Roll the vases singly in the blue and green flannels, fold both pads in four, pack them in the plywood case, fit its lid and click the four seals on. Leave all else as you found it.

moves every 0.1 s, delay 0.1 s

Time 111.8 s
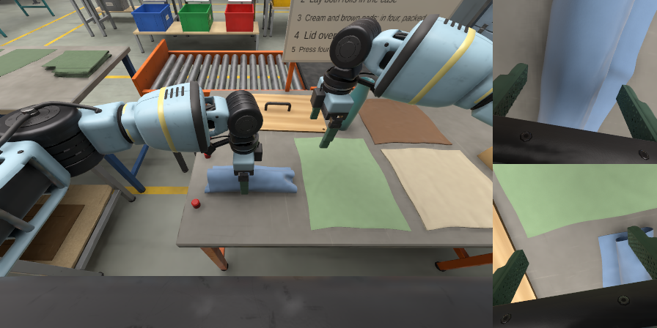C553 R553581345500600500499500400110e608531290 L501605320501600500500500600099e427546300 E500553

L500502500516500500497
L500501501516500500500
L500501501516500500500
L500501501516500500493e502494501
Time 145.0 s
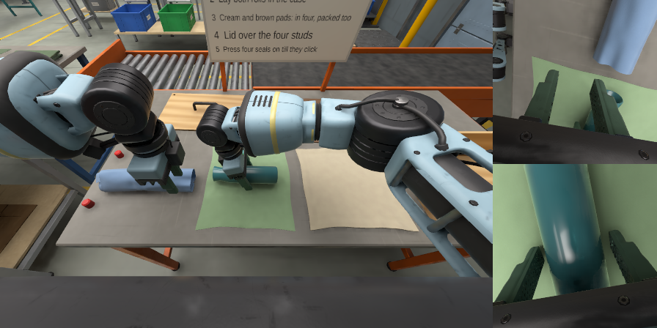C553 R504611325534594499498500400072e557542301 L461584302501600500500500600036e387533282 E500553

R500493500
R499486500
R498479500
R498473500
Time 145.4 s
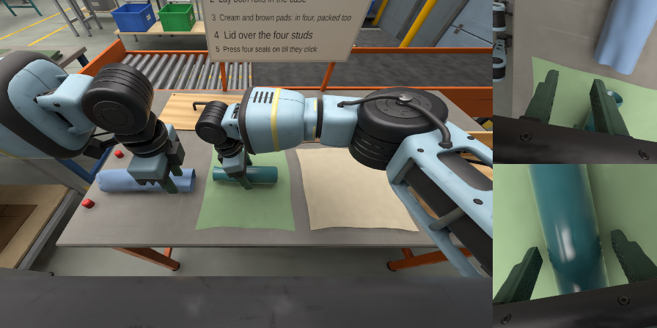C553 R504608324534594499498500400076e557540301 L461584302501600500500500600036e387533282 E500553

R500473499500500501496
R502479497500499504500
R506486491500499506494
R512490482500500508500e531493501
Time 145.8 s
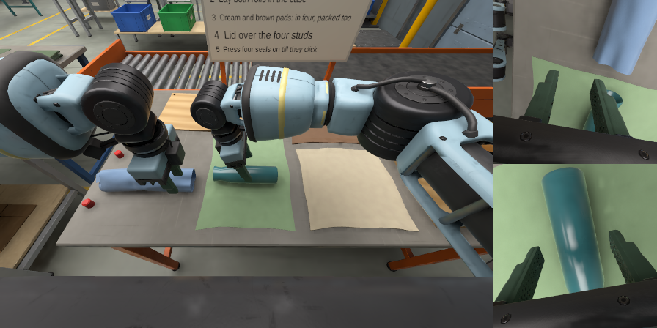C553 R504596323531595500499500400067e563534301 L461584302501600500500500600036e387533282 E500553

R516493474499499509494e539494499 L502500499
R519495470499499509500 L506501497
R519497470500499509494 L511502494
R517500471500500508500 L515504492
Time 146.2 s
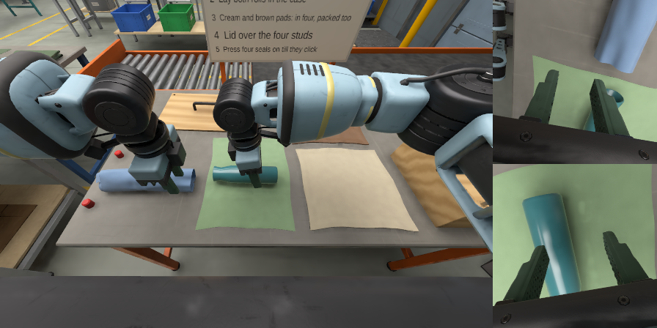C553 R510594314519598500500500400061e576533301 L463585302501600500500500600036e388533283 E500553

R514503473499500507494 L518505491
R512507474499500507500 L518507491
R511510476499500506494 L517508491
R509510479500500505500 L516509492
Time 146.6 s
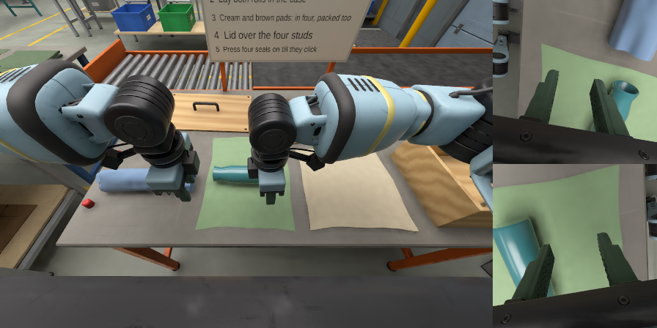C553 R517595302507600500500500400049e590536298 L470587298500600500500500600036e393534287 E500553

R506509482500500504494 L515509493
R504508487499500503500 L515510494
R503506492499500502500 L514512494
L513513495
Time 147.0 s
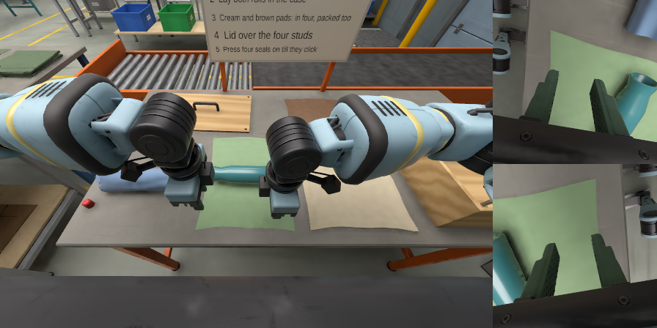C553 R520599294501600500500500400037e597540295 L477591295500600500500500600036e400536291 E500553

L512514495
L510513496e511504505
Re501497500 L508511497
L505508499
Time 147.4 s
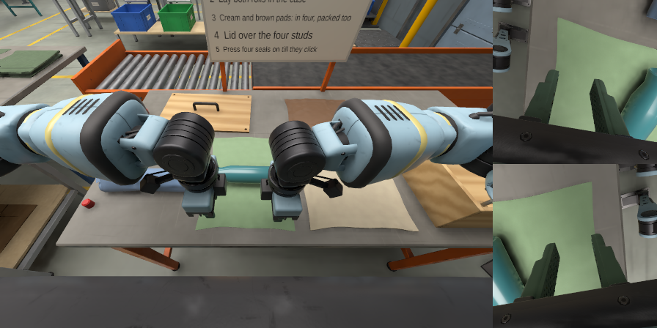C553 R521599293500600500500500400037e598540295 L482597292500600500500500600036e406539294 E500553

L503505499
hold
hold
L500500500
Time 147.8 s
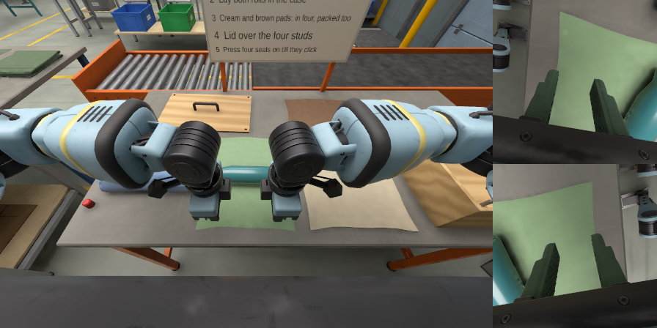C553 R521600293500600500500500400037e598540295 L483600292500600500500500600036e406540294 E500553

hold
R500502500 L500502500
R500505500 L500505500
R500510500500500500497 L500510500
R500514499500500500497 L500514500
R501516499 L500517500499500500497
